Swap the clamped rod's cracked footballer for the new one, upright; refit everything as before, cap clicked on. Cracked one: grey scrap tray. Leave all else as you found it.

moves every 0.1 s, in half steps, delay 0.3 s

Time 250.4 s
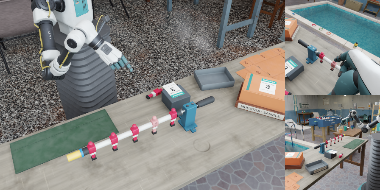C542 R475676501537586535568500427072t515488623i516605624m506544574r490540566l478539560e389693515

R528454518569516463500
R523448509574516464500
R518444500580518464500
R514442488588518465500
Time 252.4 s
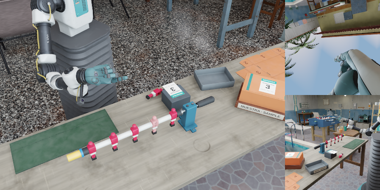C542 R463657437530455416594503533072t515488623i516605624m506544574r490540566l478539560e377705525

R446566448587524442500
R453556459580526449500
R457550468572526455500
R464546478566524463500
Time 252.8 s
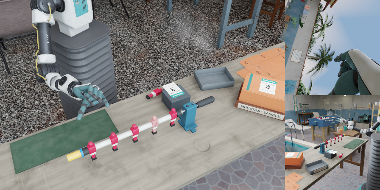C542 R449676420511516402586450502072t515488623i516605624m506544574r490540566l478539560e377705525

R466544484561524470500
R468542490556522477500
R466540494554520483500
R467538499551516489500
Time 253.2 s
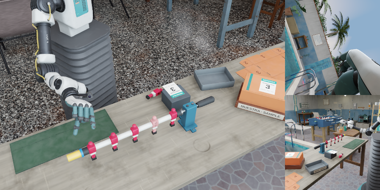C542 R440690414507559419566437459072t515488623i516605624m506544574r490540566l478539560e377702522

R469534503548514491500
R470532507543512495500
R471528512541510499500
R470526514538508502500
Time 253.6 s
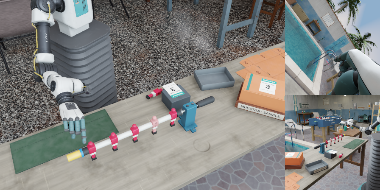C542 R434700413506584445552451430072t515488623i516605624m506544574r490540566l478539560e376698518

R472518516535506502500
R473516517533504501500
R476512518528502502500
R479508518525502502500
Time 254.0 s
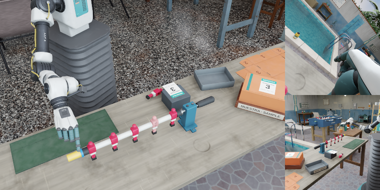C542 R428707416503595470547472416072t515488623i516605624m506544574r490540566l478539560e375694515

R482506515521502503500
R483502514518500503500
R487502513515500503500
R489498512511500501500
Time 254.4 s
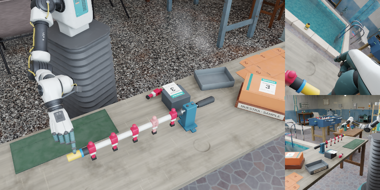C542 R423710420502599489545489412072t515488623i516605624m506544574r490540566l478539560e374691512

R493498511508500501500
hold
hold
hold
